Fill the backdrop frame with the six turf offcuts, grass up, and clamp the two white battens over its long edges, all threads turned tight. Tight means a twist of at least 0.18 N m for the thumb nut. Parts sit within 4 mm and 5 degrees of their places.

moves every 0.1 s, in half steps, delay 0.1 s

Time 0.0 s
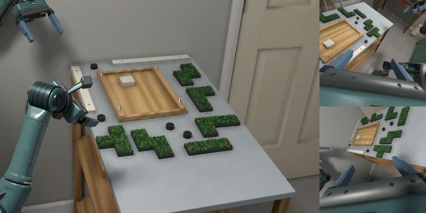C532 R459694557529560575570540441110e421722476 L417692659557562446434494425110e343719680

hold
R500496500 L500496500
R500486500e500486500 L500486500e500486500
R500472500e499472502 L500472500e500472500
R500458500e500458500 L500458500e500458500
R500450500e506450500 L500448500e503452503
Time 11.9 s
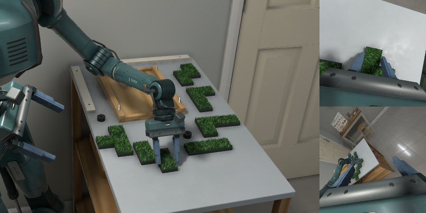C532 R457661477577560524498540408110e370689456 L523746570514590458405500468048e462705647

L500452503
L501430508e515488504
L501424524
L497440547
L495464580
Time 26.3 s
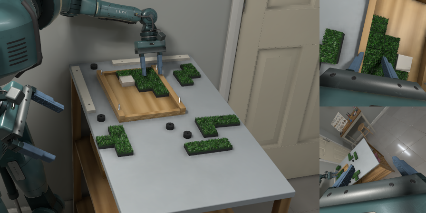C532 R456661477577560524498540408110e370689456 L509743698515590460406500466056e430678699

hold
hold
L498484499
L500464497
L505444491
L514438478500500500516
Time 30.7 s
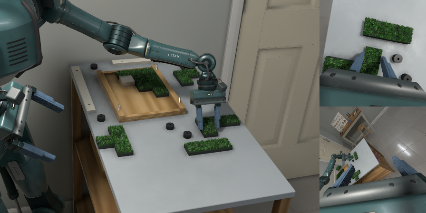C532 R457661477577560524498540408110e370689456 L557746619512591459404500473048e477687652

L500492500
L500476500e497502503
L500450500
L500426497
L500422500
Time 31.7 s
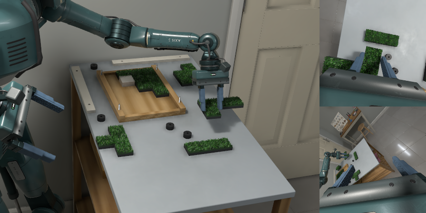C532 R457661477577560524498540408110e370689456 L557728619512591459404500473048e477684657

hold
B500499504
B501498514
B502495528
B503492543
B504490556
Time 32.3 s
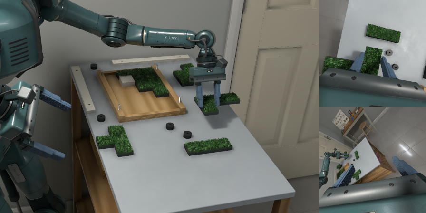C532 R462661480575560528503540408110e375689455 L555728626514591460405500468048e474684659

B506489565
B506488572
B506487575
B506487575
B506488570
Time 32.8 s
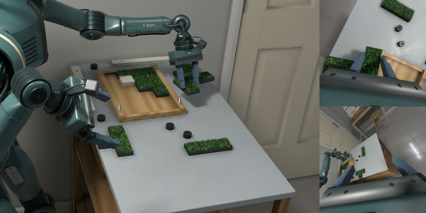C532 R486661494566560546526540412110e406689448 L539728659523591465416500445048e454684670

B506490562
B505491551
B503493538
B501496524
B500499510
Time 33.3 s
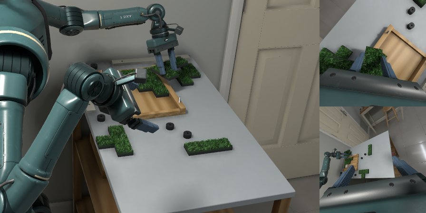C532 R502661509555560558542540419110e435689448 L522728681530591470429500430048e434684676

hold
hold
hold
hold
L497500500500498500500
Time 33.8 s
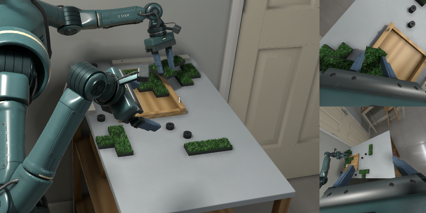C532 R502661510555560558543540419110e436689449 L521728682530591470429500430048e433684676

L484502497500484500500
L465504494500466500500
L442508491500444500500
L424508488500426500500
L415508483500418500500e387538512
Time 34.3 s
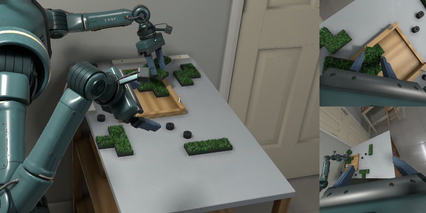C532 R502661510555560558543540419110e437689449 L512729681537591481454501411048e421690680

L413508482500414500500e399534501
L419510484498416499500
L428508486497426500500
L448506490499446502500
L468504494499466502500
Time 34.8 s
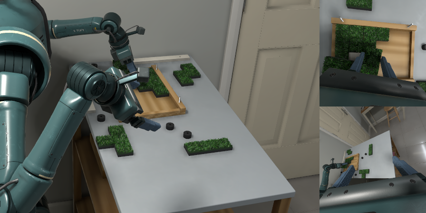C532 R502661510555560558543540419110e437689449 L491732677542590510523500403048e396698681

L485502496500484500500
L496500499500494500500
hold
hold
hold
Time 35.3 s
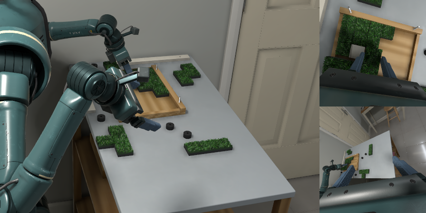C532 R502661510555560558543540419110e437689449 L489732677540591514534500406048e393699679

L500504500
L499508502
L499516504500498500500
L499520504
L500522503
L502522501
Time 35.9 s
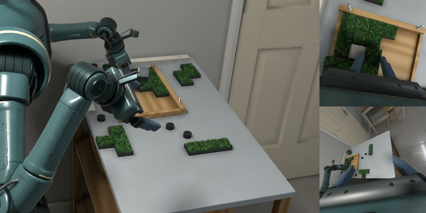C532 R502661510555560558543540419110e437689449 L488736677540591515535500406048e393700679

L500516500
L500512500
hold
hold
hold
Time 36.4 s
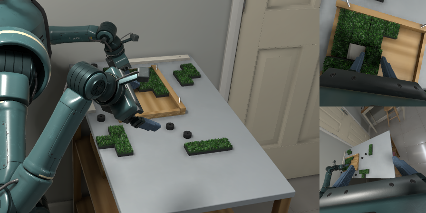C532 R502661510555560558543540419110e437689449 L489739678540591515535500406048e392700678

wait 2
L498502499
L498506499501502498500
L500512500
L499514502
L497512503
L498506506
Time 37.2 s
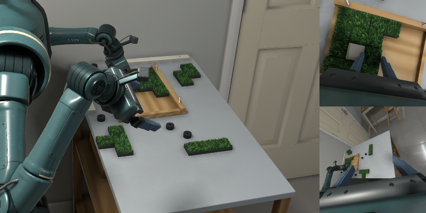C532 R502661510555560558543540419110e437689449 L488741678541590515534500406048e391701678

L498502506
L499502504
hold
L499502502500500500510
L499502502500500500508
hold
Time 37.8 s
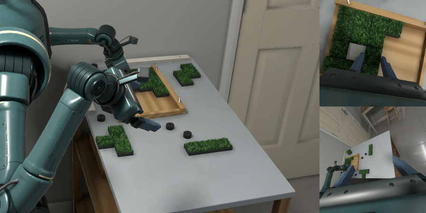C532 R502661509555560558543540419110e437689449 L488742678541590515534500406050e391701678

hold
hold
hold
L500486500
L500472500
L503450500
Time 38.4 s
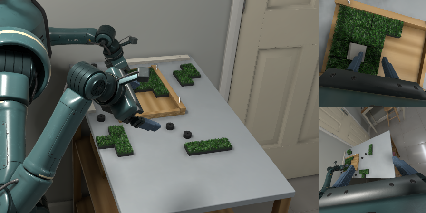C532 R502661510555560558543540419110e437689449 L488741679541590515534500406056e391700678

L503438500
L502444501
L500462500
L498482499
L500494500
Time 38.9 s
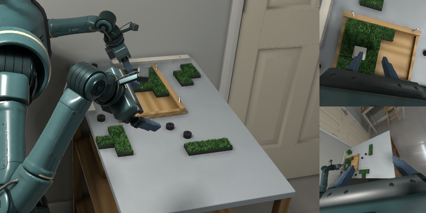C532 R502661510555560558543540419110e437689449 L488729679541590515534500406056e393697681

hold
hold
B500501496
B499502486
B499505472
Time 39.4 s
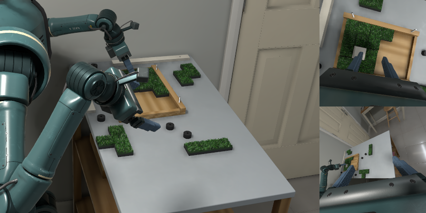C532 R502661509555560558542540419110e436689449 L489728678541590514533500406056e393697681

B498508457
B498510444
B498511435
B498513428
B498513426
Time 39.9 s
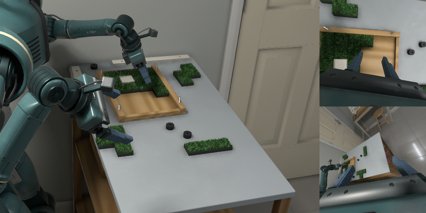C532 R487661494565560547526540412110e415689448 L506728663543590507515500401056e411697684

B498513427
B498512430
B498511437
B498509447
B498507460
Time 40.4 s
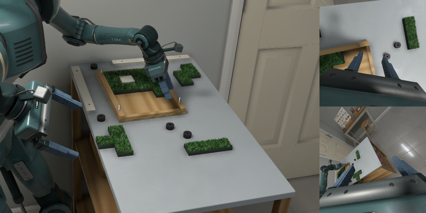C532 R465661480575560529504540408110e382689453 L525728638543590496490500401056e439697682

B499505475
B500502489
hold
hold
hold
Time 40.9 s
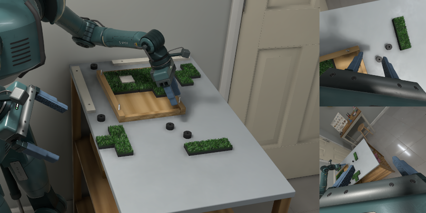C532 R458661477577560524498540408110e371689456 L529728631543590493484500401056e447697680

hold
hold
hold
L509502484500494500516
L521506463500486500500
L538512433500476500500
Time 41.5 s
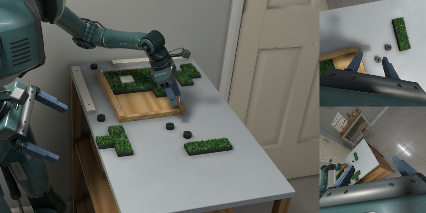C532 R458661477577560524498540408110e372689456 L530728629543590494486500401062e448697679

L552516408500466500500e570524402
L559518393498462499500e587500403
L559518396500462497500e589474413
L553516406501464498500e581464419
L542512426501472498500e562466427
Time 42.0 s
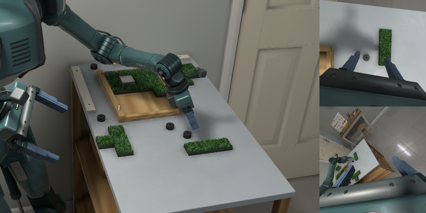C532 R458661477577560524498540408110e372689456 L544732605543590508517500402072e467699657

L528510448498480499500e543472450
L519506469498488499500e527476471
L509502486e515486489
hold
hold
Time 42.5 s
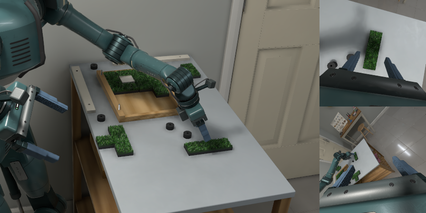C532 R458661477577560524498540408110e372689456 L550734595542589514530500405072e477692645

L500500500
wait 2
L504510501
L512522505e506492500
L519536506500498500500e510486498
L525542508e512484495
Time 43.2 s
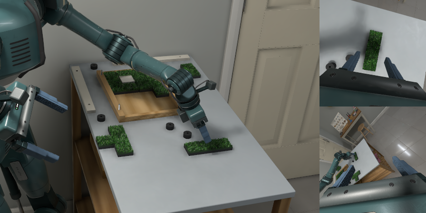C532 R458661477577560524498540408110e372689456 L551736595542590513530500405072e478692645

L522542505e512488492
L517532504e512486495
L510522503e510488498
L507512504e506492500
Le503496500
